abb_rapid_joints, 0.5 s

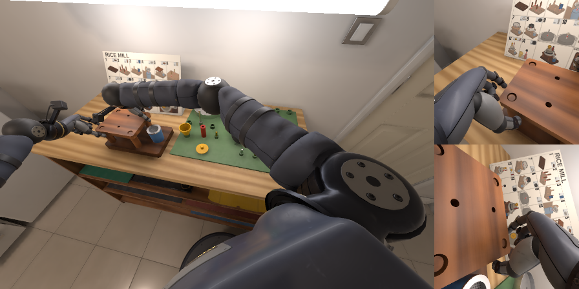R joints 87 4 -95 54 46 -73 49, 731 -58 117, 6 -38 -92, 100 6 5, 41, tips 16 9 124, 15 85 125, 6 44 69, -10 40 62, -22 40 55. L joints 73 32 -72 65 73 -42 45, 743 130 114, 7 -53 -85, -100 -6 -4, 42, tips 16 -8 124, 16 -87 125, 6 -44 70, -10 -40 61, -21 -39 55. Torso joints 708. Base. Head -34 52. Camera 113 -42 553, 52 -35 -78, -56 -83 0
T_ROB_R: MoveAbsJ [87.0,3.8,-94.7,53.5,46.1,-73.3,48.6], vmax, fine, tool0;
T_ROB_R: g_MoveTo 40.6;
T_ROB_R: Set_thumb [16.4,8.8,123.9];
T_ROB_R: Set_index [15.4,85.0,124.7];
T_ROB_R: Set_middle [6.2,43.8,69.3];
T_ROB_R: Set_ring [-10.1,40.2,61.7];
T_ROB_R: Set_little [-22.1,39.7,55.0];
T_ROB_L: MoveAbsJ [72.6,31.5,-72.2,64.9,72.5,-42.1,45.0], vmax, fine, tool0;
T_ROB_L: g_MoveTo 42.3;
T_ROB_L: Set_thumb [16.3,-8.1,124.0];
T_ROB_L: Set_index [15.5,-86.9,125.4];
T_ROB_L: Set_middle [6.3,-43.8,70.0];
T_ROB_L: Set_ring [-9.9,-40.4,61.1];
T_ROB_L: Set_little [-21.3,-39.2,55.4];
Set_torso [707.8];
Set_base [0.0,0.0,0.0];
Set_head [-33.7,51.6];

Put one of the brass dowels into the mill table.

T_ROB_R: MoveAbsJ [88.3,3.9,-93.9,54.0,46.9,-74.6,47.7], vmax, fine, tool0;
T_ROB_R: g_MoveTo 36.7;
T_ROB_R: Set_thumb [15.0,11.4,124.2];
T_ROB_R: Set_index [15.3,82.0,125.1];
T_ROB_R: Set_middle [6.2,43.6,73.7];
T_ROB_R: Set_ring [-10.1,40.9,65.6];
T_ROB_R: Set_little [-21.3,38.7,59.6];
T_ROB_L: MoveAbsJ [76.1,34.3,-72.0,64.9,77.7,-44.9,41.4], vmax, fine, tool0;
T_ROB_L: g_MoveTo 37.2;
T_ROB_L: Set_thumb [15.3,-11.1,124.0];
T_ROB_L: Set_index [15.5,-82.9,125.4];
T_ROB_L: Set_middle [6.3,-43.6,73.2];
T_ROB_L: Set_ring [-9.8,-40.4,64.7];
T_ROB_L: Set_little [-21.6,-39.1,59.0];
